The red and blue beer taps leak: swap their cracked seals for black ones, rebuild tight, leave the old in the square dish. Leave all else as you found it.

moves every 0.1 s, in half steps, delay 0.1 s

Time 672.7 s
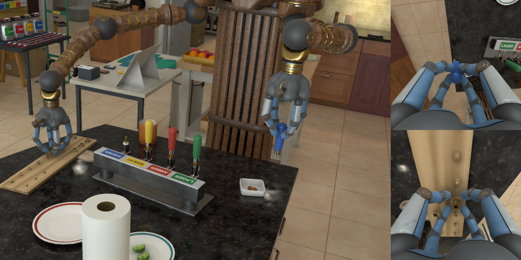C524 R369706653500600500452500588040t500470679i529500679m500529678r471500679e403599746 L569625549500600500406500466022t500521678i520501679m500479678r478500678e629569635

Lt498488494
Lt498488494
Lt498488494
Rt500501500i499500500r501500500 Lt498488493
Rt500505500i496500500m500496500r505500500 Lt498488493
R501496502 Lt498488494
R501494502t500505500i495500500m500496500r505500500 Lt498488493
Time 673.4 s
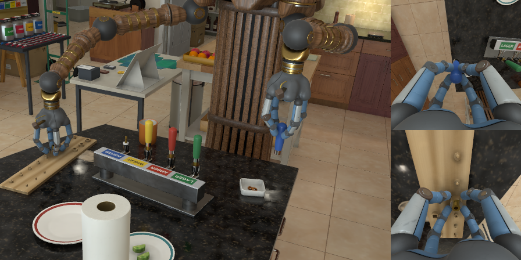C524 R369707653500600500452500588038t500471679i529500679m500529679r472500679e404600746 L569625549500600500406500466022t500521678i520501679m500479678r478500678e629569635

Rt500505500i495500500m500496500r505500500 Lt498488493
R503496503t500505500i495500500m500496500r505500500 Lt498488493
R503496503t500503500i498500500m500498500r501500500 Lt498488493
Rt500503498i494500497m500494497r507500497 Lt498488493
R501496502t500508495i487500493m500487493r513500492 Lt498488494
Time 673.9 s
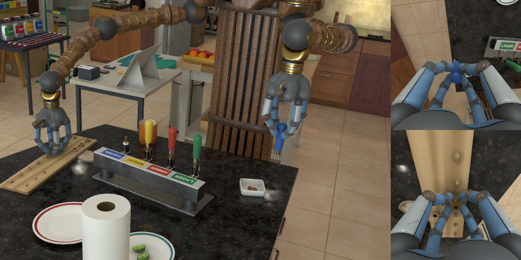C524 R369706653500600500452500588028t500477680i524500680m500525680r476500680e404599746 L569625549500600500406500466022t500521678i520501679m500479678r478500678e629569635

Rt500512493i482500490m500482490r519500489 Lt498488494m500516491
R503494503 Lt498488494
R503488503r517500491 Lt498488494
R503482503t500510494 Lt498488494
R503476503498502501500 Lt498488494
